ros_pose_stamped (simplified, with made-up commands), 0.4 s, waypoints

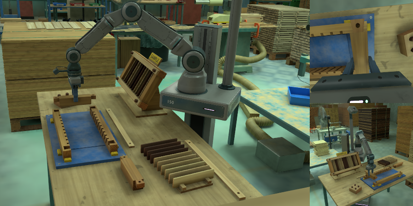R 327 -531 120, 0 0 -100, -71 -70 0, 39. Base. Camera 1730 534 754, -86 -38 -35, -42 91 4
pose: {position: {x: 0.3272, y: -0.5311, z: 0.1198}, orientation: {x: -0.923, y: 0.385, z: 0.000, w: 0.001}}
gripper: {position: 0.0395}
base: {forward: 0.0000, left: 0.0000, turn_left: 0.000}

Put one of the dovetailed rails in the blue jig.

pose: {position: {x: 0.3292, y: -0.5314, z: 0.1077}, orientation: {x: -0.923, y: 0.384, z: 0.001, w: 0.004}}
gripper: {position: 0.0295}
base: {forward: 0.0001, left: 0.0000, turn_left: -0.001}
